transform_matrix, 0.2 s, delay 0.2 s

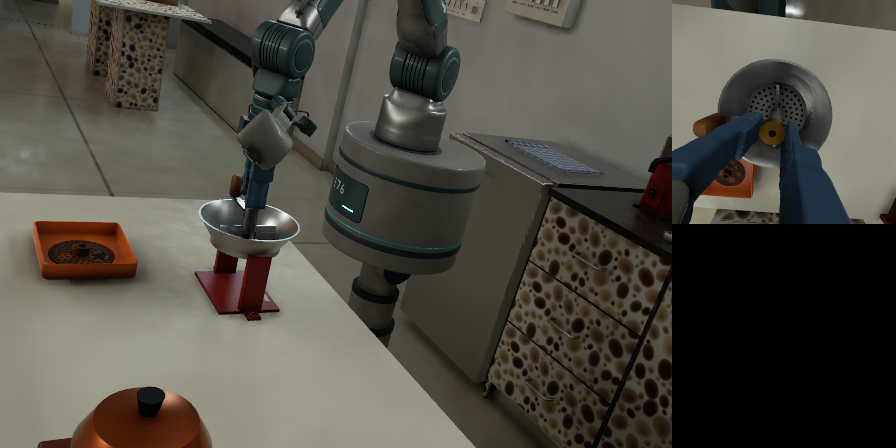R 533 278 183, -1 0 -100, 24 97 0, 28. Camera 1035 1236 580, -54 -77 -35, -84 49 22
matrix: -0.971 0.240 -0.010 0.533 0.240 0.971 0.001 0.278 0.010 -0.001 -1.000 0.183; gripper: 0.028

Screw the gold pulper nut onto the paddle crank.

matrix: -0.366 0.930 -0.004 0.541 0.930 0.366 0.007 0.268 0.008 -0.002 -1.000 0.183; gripper: 0.000
